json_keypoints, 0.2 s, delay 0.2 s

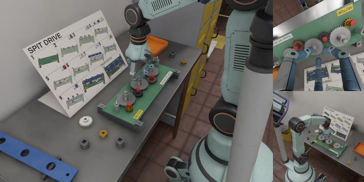R 341 -54 976, 0 1 -100, 80 60 0, 30, tips 0 -23 147, 20 11 146, -20 12 146. Base. Camera 9 547 1499, 36 -65 -67, -87 -50 1
{"arm": {"points": [341.5, -54.5, 1096.0, 321.3, -68.6, 975.9, 360.8, -38.6, 976.0], "thumb": [0.0, -22.7, 146.8], "index": [20.0, 11.2, 146.1], "middle": [-19.7, 11.6, 146.3]}, "base": [0.0, 0.0, 0.000]}

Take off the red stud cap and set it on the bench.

{"arm": {"points": [313.9, -125.2, 1090.3, 299.9, -146.4, 970.3, 327.5, -104.3, 970.2], "thumb": [0.0, -22.9, 146.9], "index": [20.7, 11.4, 146.3], "middle": [-20.2, 12.1, 146.5]}, "base": [-0.1, 0.0, 0.000]}
